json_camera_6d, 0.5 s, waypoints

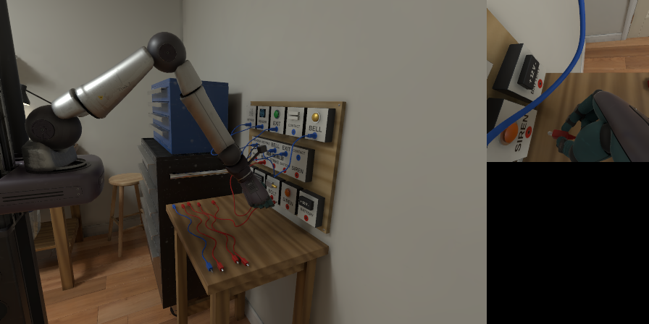R 98 146 882, 46 51 72, 33 66 -68, 1, tips 16 35 124, 17 57 124, 6 45 63, -10 43 56, -22 42 51. Base. Camera 456, 4 -97 -23
{"arm": {"position": [0.098, 0.146, 0.882], "rotation": [0.824, -0.549, -0.138, 0.327, 0.660, -0.676], "gripper": 0.001, "thumb": [0.016, 0.035, 0.124], "index": [0.017, 0.057, 0.124], "middle": [0.006, 0.045, 0.063], "ring": [-0.010, 0.043, 0.056], "little": [-0.022, 0.042, 0.051]}, "base": [0.000, 0.000, 0.000]}

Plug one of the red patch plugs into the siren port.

{"arm": {"position": [0.138, 0.165, 0.912], "rotation": [0.827, -0.556, -0.078, 0.391, 0.670, -0.632], "gripper": 0.000, "thumb": [0.018, 0.050, 0.118], "index": [0.019, 0.042, 0.118], "middle": [0.006, 0.045, 0.064], "ring": [-0.010, 0.043, 0.056], "little": [-0.021, 0.041, 0.051]}, "base": [0.000, 0.000, 0.000]}
